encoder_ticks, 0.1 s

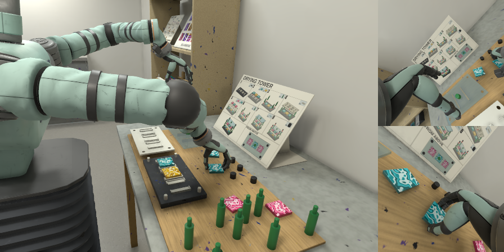R joints 88 36 -96 85 70 -80 126, 589 -93 20, 0 0 -100, 95 -31 0, 45, tips 12 10 105, 20 67 105, 5 68 105. L joints 101 62 -72 113 99 -98 106, 524 122 272, 0 0 -100, -100 0 0, 81, tips 13 10 103, 18 -89 104, 3 -90 105. Torso joints 229. Base. Camera 228 -714 450, 35 86 -37, 93 -37 3
3049,2454,959,3017,2842,1136,3485,45,12,10,105,20,67,105,5,68,105,3196,2751,1231,3335,3178,935,3253,81,13,10,103,18,-89,104,3,-90,105,229,0,0,2048

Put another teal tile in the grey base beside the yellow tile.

3061,2473,963,3049,2856,1120,3491,30,14,29,102,19,56,104,5,57,103,3196,2751,1231,3336,3178,935,3254,81,13,10,103,18,-89,104,3,-90,105,229,0,0,2048
